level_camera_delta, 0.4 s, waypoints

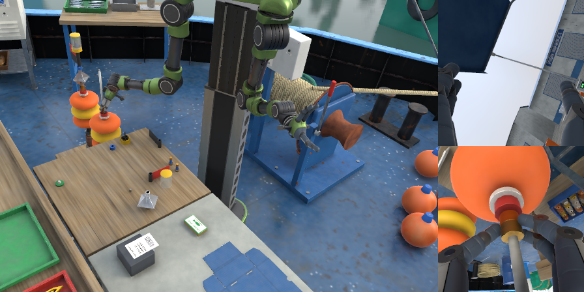R -550 1277 1855, -41 91 -10, 1 -10 -99, 20, tips 0 -20 144, 12 17 145, -12 17 146. L 411 747 1069, 25 -59 -77, 18 81 -56, 126, tips 0 75 145, 12 -74 147, -12 -74 147. Base. Camera 2178, 6 63 78, 100 -10 0

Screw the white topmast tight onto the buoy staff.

R500499502501503501484t500520492i500484494m500484494 L499500500 B500500500
